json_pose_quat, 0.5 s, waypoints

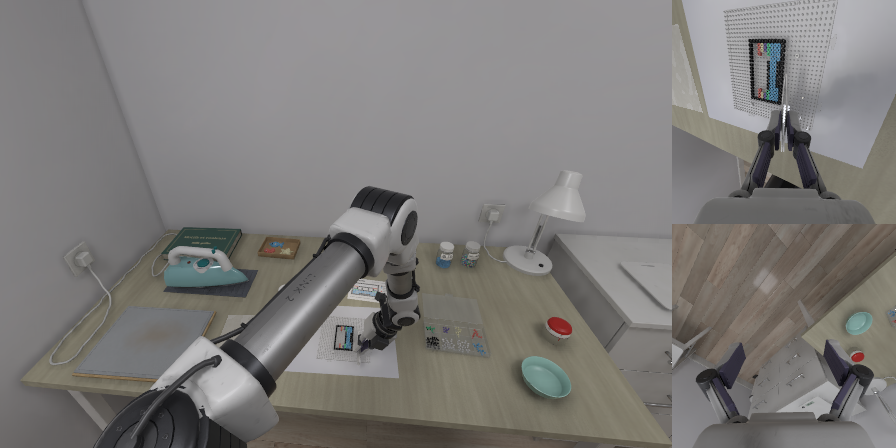R 680 -248 378, 0 0 -100, 0 100 0, 96. L 503 437 41, -22 38 -90, 66 -62 -42, 7. Camera 115 69 791, 53 65 -54, 77 -64 0
{"right": {"position": [0.680, -0.248, 0.378], "rotation": [0.001, 0.000, -1.000, 0.000], "gripper": 0.096}, "left": {"position": [0.503, 0.437, 0.041], "rotation": [0.224, -0.899, -0.377, 0.027], "gripper": 0.007}}

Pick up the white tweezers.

{"right": {"position": [0.679, -0.248, 0.379]}, "left": {"position": [0.507, 0.438, 0.031], "rotation": [0.223, -0.899, -0.376, 0.027], "gripper": 0.004}}
